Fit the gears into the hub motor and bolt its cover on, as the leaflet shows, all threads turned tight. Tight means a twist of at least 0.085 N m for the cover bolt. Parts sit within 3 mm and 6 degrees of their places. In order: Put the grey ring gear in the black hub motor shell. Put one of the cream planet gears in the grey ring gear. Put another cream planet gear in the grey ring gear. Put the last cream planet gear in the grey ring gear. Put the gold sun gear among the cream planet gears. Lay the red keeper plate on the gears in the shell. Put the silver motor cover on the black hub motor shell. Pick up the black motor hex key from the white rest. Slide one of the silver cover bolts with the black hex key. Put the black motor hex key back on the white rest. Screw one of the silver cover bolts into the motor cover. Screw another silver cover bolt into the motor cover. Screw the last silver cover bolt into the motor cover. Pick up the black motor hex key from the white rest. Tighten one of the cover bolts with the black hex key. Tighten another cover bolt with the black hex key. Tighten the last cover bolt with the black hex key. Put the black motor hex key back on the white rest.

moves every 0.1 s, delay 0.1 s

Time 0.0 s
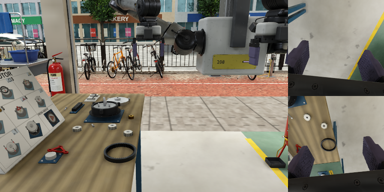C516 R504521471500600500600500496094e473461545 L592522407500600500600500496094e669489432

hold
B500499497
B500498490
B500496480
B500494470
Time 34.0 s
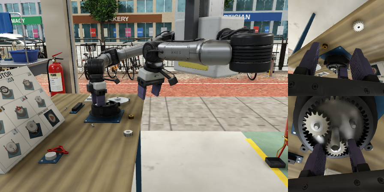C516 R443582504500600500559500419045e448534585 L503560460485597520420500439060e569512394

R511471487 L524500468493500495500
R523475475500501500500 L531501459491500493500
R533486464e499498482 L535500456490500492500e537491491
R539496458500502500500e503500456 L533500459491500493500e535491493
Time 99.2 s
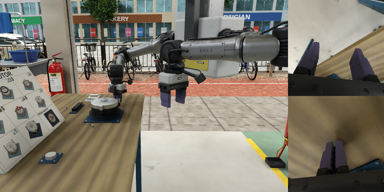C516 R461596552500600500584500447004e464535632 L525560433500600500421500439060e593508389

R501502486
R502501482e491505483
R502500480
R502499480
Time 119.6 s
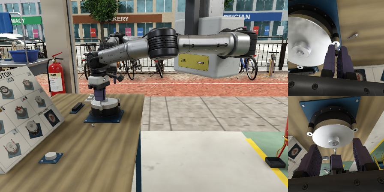C516 R452561526503592461600500507060e456511625 L449572489500600500463500407008e516509445

L500504500
L500505500
L500506500
L500506500
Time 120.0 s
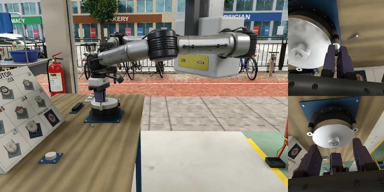C516 R452561526503592461600500507060e456511625 L449574489500600500463500407008e516510445

L500506500
L500505500
L500505500
L500506500
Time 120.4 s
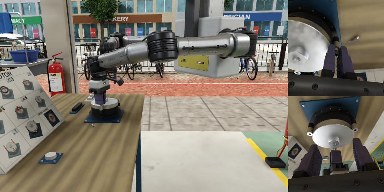C516 R452561526503592461600500508060e456511625 L449577489500600500463500407008e516512445

L500506500
L500504500
L500500500
L500500499
hold
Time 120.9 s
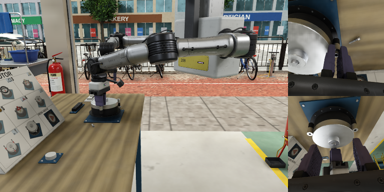C516 R452561526503592461600500507060e456511625 L449578489500600500463500407009e515513445

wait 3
L500500499500523500500
L500500500500547500500
L500500500499556500500e501501500
L500500500499556500500
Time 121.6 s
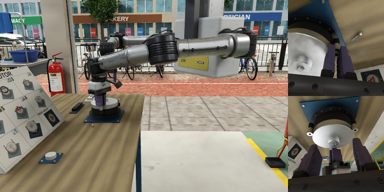C516 R452561526503592461600500508060e456511625 L449578489500600500443500418009e516514445

L499500500500556500500
L499500500500557500500e500501500
L499500500500557500500
L499500500500552500510
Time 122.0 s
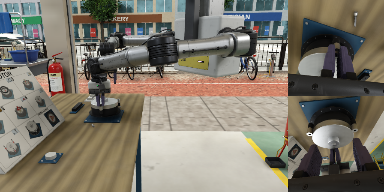C516 R452561526503592461600500508060e456510625 L449578489500600500400500500009e516515445

L499500500500533501504
hold
L499500500500502500500
hold
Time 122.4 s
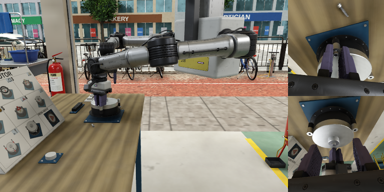C516 R452561526503592461600500508060e456511625 L449578489500600500412500548018e516516445

hold
hold
hold
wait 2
L504501498
